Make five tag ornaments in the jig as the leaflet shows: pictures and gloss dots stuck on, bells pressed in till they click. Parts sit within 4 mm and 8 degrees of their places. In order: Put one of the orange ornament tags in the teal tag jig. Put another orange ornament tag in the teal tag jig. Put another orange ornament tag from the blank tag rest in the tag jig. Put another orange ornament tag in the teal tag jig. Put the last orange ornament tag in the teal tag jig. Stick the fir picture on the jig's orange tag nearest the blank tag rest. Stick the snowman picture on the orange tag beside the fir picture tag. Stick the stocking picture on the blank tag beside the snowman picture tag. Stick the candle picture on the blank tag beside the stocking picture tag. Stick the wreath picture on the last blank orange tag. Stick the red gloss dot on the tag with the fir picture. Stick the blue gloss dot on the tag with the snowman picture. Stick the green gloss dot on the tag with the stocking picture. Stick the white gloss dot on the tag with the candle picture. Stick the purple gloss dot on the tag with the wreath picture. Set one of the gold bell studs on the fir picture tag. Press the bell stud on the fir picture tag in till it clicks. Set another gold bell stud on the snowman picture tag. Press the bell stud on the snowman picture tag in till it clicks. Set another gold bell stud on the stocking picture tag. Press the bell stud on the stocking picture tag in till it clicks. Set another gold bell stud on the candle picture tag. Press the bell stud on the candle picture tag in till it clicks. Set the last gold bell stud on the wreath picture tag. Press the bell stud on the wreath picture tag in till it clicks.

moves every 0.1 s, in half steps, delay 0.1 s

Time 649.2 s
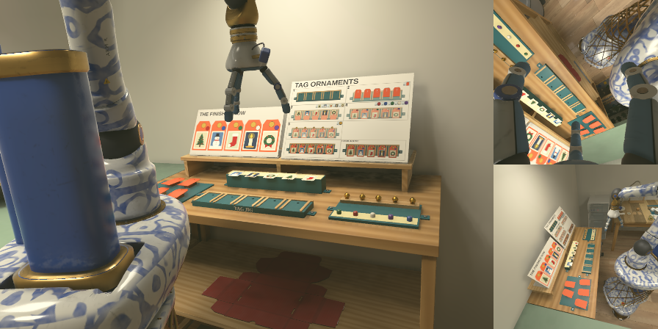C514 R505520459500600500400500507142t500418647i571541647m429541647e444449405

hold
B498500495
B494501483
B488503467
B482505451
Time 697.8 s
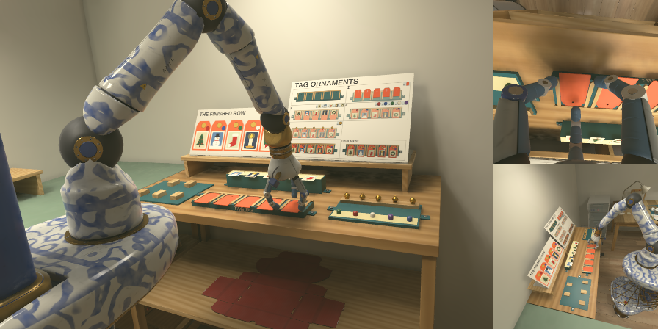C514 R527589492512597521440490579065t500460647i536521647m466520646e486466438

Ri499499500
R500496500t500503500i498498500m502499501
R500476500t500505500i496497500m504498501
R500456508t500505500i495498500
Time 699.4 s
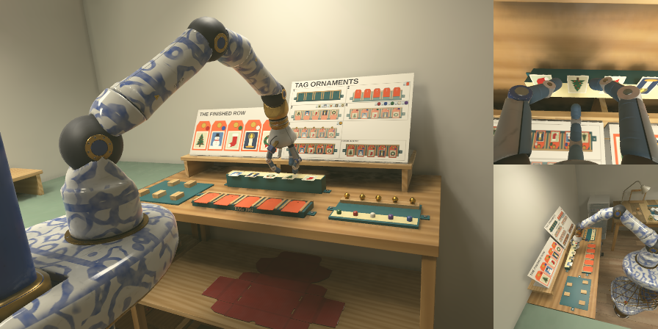C514 R531576542514596525445486582050t500467647i528516646m472517646e484480464

hold
hold
R502514502500500502500
R502530502
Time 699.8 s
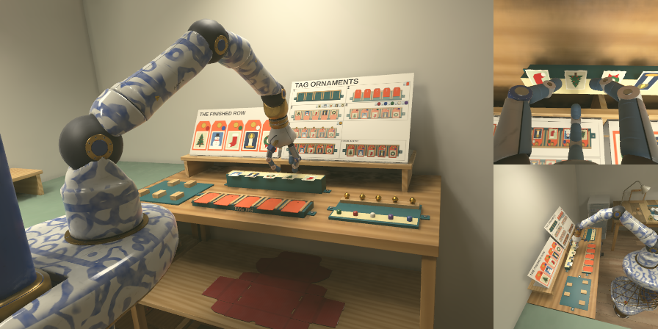C514 R531576542514596526445486582050t500467647i528516646m472517646e484481464

R502534502
R500526500
R500512500
hold
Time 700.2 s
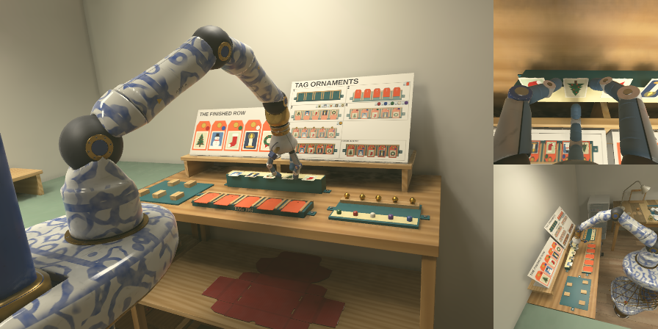C514 R532583542513596526445485582050t500467647i528516646m472517646e486484465

R500500500
hold
Rt500503500i498499501m502499501
Rt500509500i494496501m506496501
Rt500511500i490494500m510494500
Rt500504499i495497498m505497498
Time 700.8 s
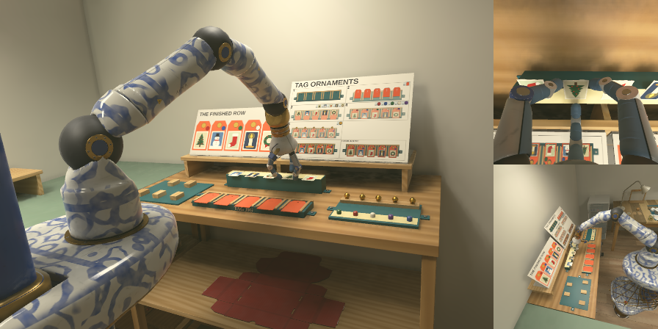C514 R532583542513596526445485582041t500472647i525515647m475515647e486484465

Rt500506498i492495497m507496497
Rt500505499i494496498m506497498
Rt500505499
hold
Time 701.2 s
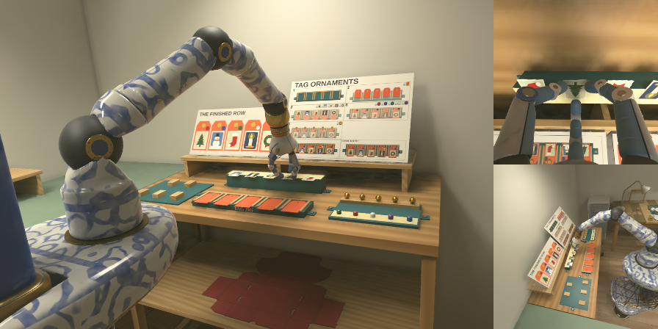C514 R532583542513596526445485582028t500477646i520513646m483510645e486484465

Rm501499500
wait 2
R500498500
R496488499
R487478497t500503499i496496498m499501500
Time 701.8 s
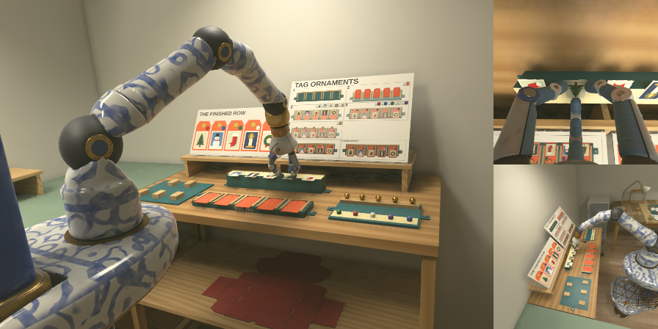C514 R532582542513596526445485582026t500478646i519513646m485509645e485483465

R460482484t500502499i498496498m498501500
R431496474
R412502470i498497499
R404506471498500502500
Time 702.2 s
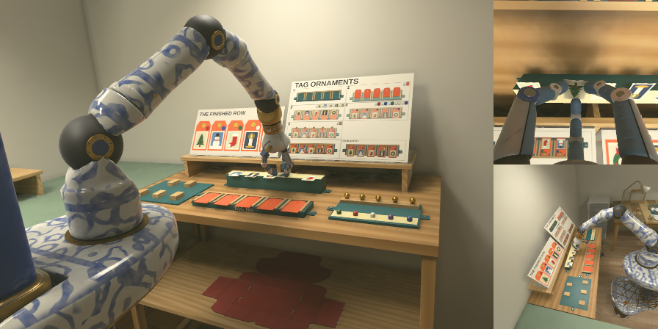C514 R521580538513596526445485582027t500477646i518513646m484510645e479473462

R401508476495500503500
R398510481493498504500
R398510483493498504500
R398510483493498504500t500503499i497496499m501499500
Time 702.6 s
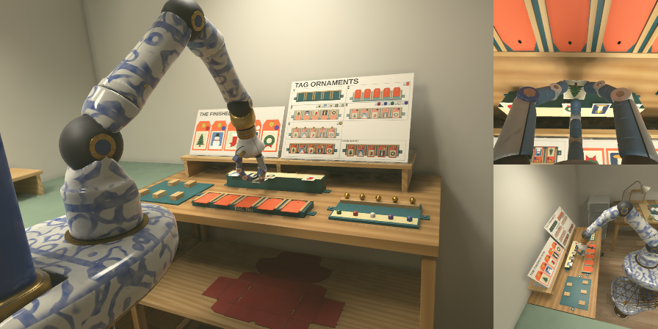C514 R500582534512597523445487582027t500478646i518513646m483510645e468466463

R398510483492500502500i498497499
R398510483492500502500
R398510483492498502500
R403508484495498503500m499501500
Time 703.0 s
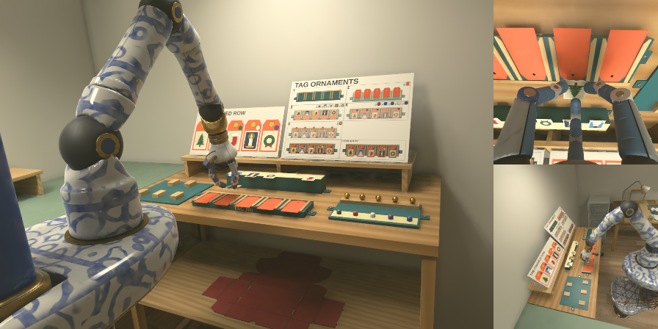C514 R477584530511598518445490583026t500478646i518513646m484509645e455461466

R419508487495498503500
R441506490
R468504495496500501500
R489500498
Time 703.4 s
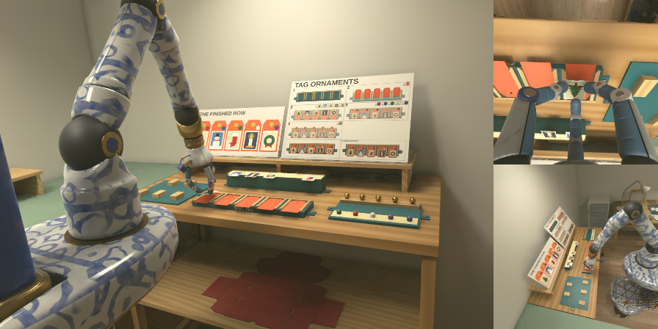C514 R462586527509598516444492582027t500478646i518513646m483510645e448460468

R498500500
hold
R500502500500498502500
R502516498503490503500
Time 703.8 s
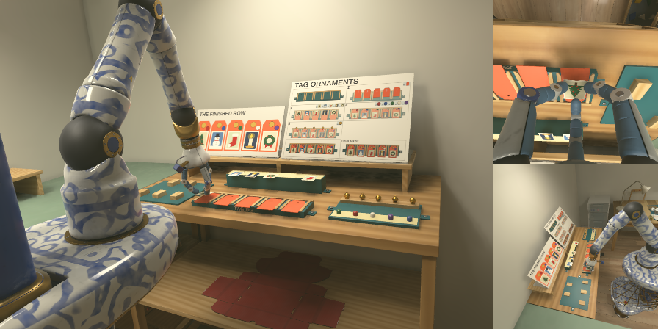C514 R461586527509598515444493582027t500478646i518513646m483510645e449460468

R501528496501484504500
R502524500487488507500
R503512503472496512500
R504506507465500516500
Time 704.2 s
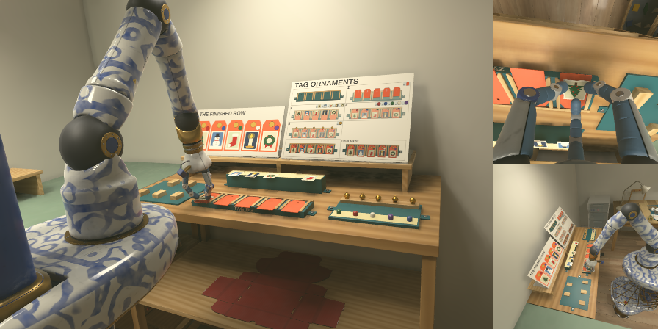C514 R461590527504599510438495578027t500478646i518513646m483510645e455465471

R504506507464500514500
R501510506473500510500
R500514502483500506500
hold
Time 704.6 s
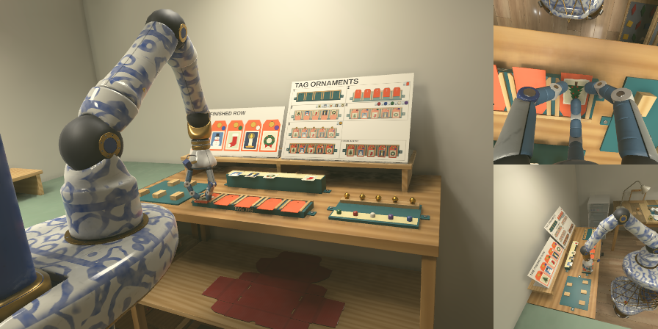C514 R461591528495599488438506578027t500477647i519514646m485509643e460473477

R500510498496500501500i497495498m499500502
Rt500505498i496494498
hold
R500508498
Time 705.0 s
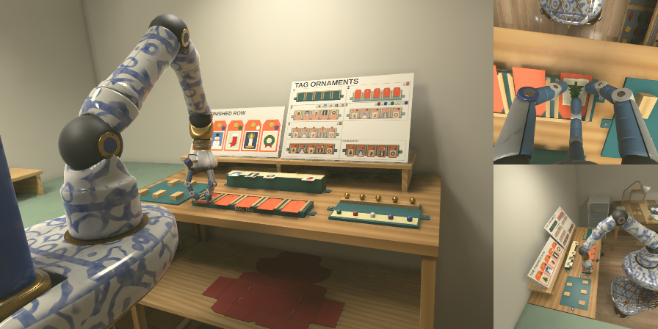C514 R461591528494599486438507578026t500476646i519514646m487508643e460473477

Rt500501499i500496499m495502503
R499506496t500495500i506500500m489506504
R499506494t500490500i510503501m484508504
R496506493t500490501i511503501m483509505
R496506491t500490501i510503501m481510505
R496506491t500492501i505502500m482510505
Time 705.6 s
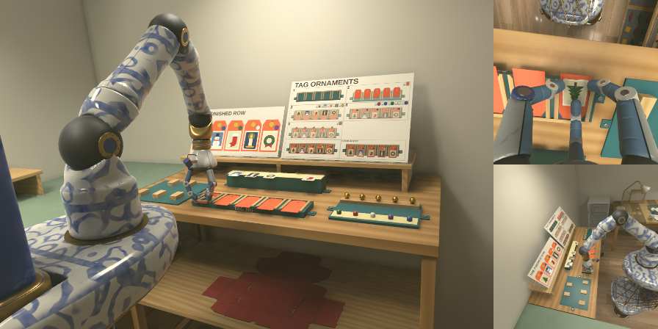C514 R461591527494599486438507578042t500468646i528516647m481511643e460473477

R496506491t500498500i501501500m481510505
R496508493t500501500i499500500m481510505
Rt500502500m481511505
Rt500502500m481511505
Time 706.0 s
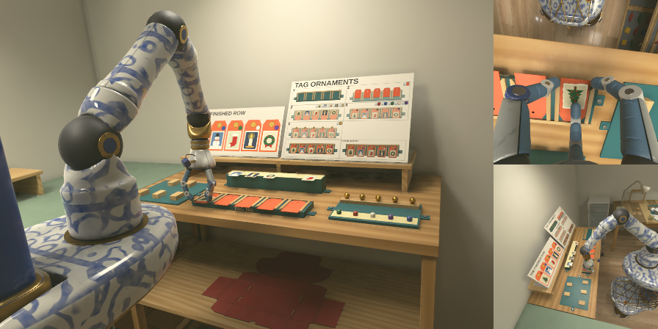C514 R460590525494599486438507578050t500464647i530517647m475514644e460471476

Rm481511505
Rm480511506
R500506500t500501500m487507505
R503486503t500505498i494496498m500500502
R506466509t500501500i499499500m498502502
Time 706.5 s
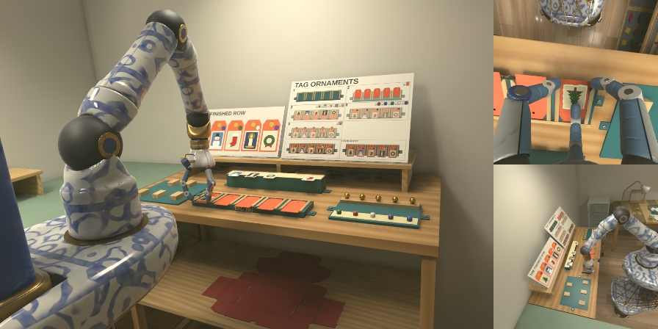C514 R460590525494599486438507578052t500467647i530517647m471516646e460471475

R522456536m501500500
R538458565m501500500
R548468582
R550474583502500500500
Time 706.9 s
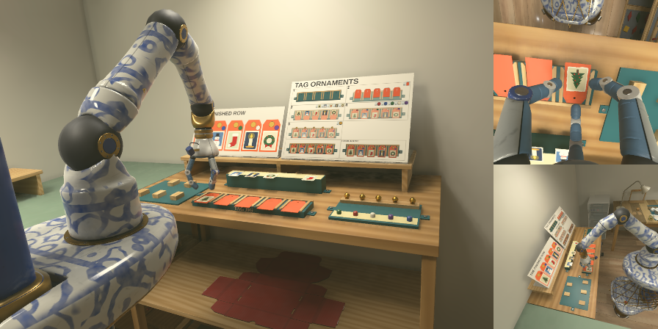C514 R466581535494599485437507578050t500467647i528516646m471517647e461475478

R547480578511502494500
R541486569522506489500
R536490562530508486500
R532492556534508485500
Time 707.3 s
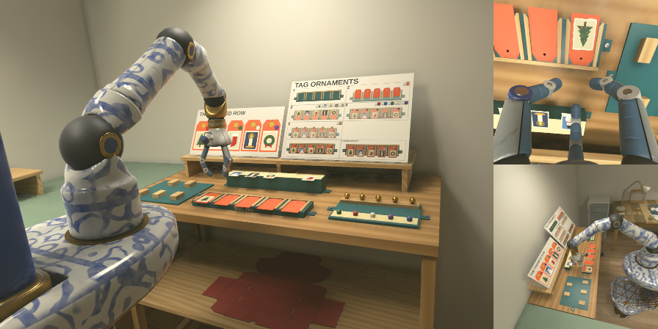C514 R476577551498600495440503580050t500467647i528516646m472517647e462480481

R532494555535508484500
R532494553535508484500
R526496544530506486500
R519496533522504489500
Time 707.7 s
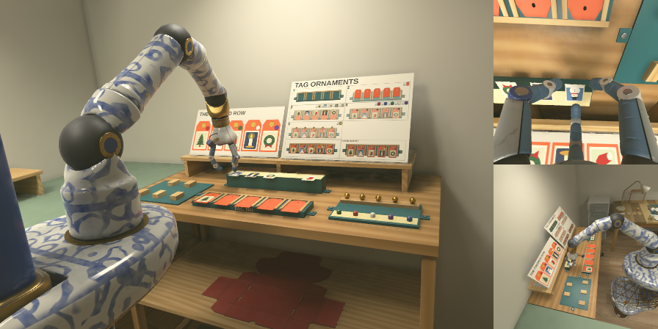C514 R483576563509598518444490582050t500467647i528516646m472517647e461478481

R510498518513504495500
hold
R500500500502500498500
hold
